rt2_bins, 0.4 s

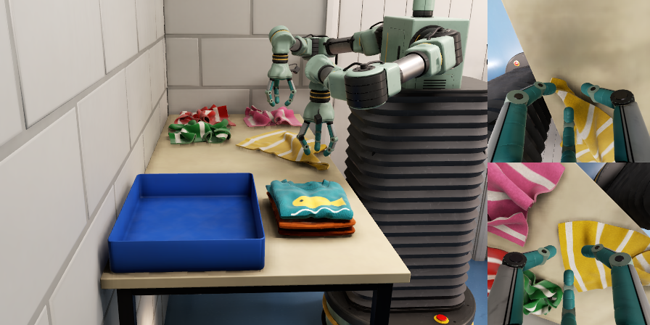R 437 -279 127, 0 0 -100, -11 99 0, 45, tips 0 -31 146, 27 16 146, -26 15 146. L 373 172 71, 0 0 -100, 96 30 0, 45, tips 0 31 147, 27 -16 147, -26 -15 147. Base. Camera 671 1608 506, -5 -95 -31, -100 5 1

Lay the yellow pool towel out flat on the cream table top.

0 128 127 124 128 128 124 174 128 128 128 128 128 128 128 128 128 137 121 145 128 128 128 174 128 128 128 128 128 128 128 128 128 128 128 128
